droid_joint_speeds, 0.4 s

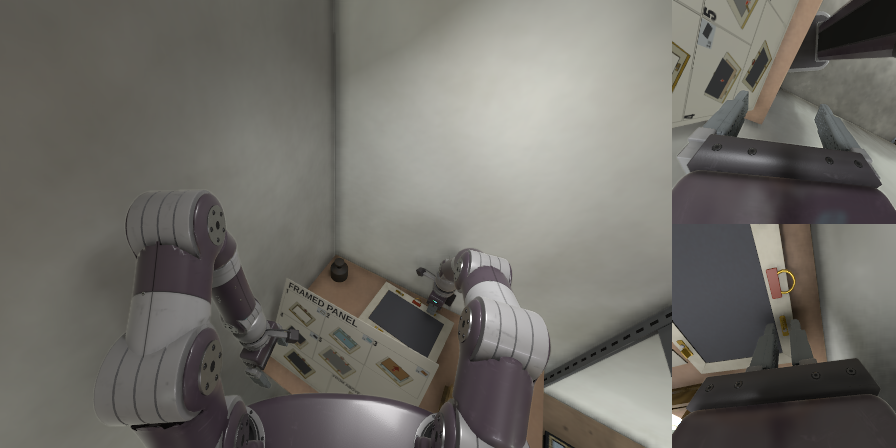R joints 19 56 42 50 0 33 108, 494 -339 54, -1 0 -100, 80 -60 -1, 21. L joints 5 18 27 137 65 9 6, 248 172 200, -10 -15 -98, -97 24 6, 94. Torso joints 932. Base. Camera 26 2 911, 73 2 -69, 3 -100 0

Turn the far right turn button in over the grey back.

[0.01, 0.07, -0.02, -0.04, 0.03, -0.01, -0.03, 0.78, 0.00, 0.00, 0.00, 0.00, 0.00, 0.00, 0.00, 0.00, 0.000, 0.000, 0.000, 0.000]
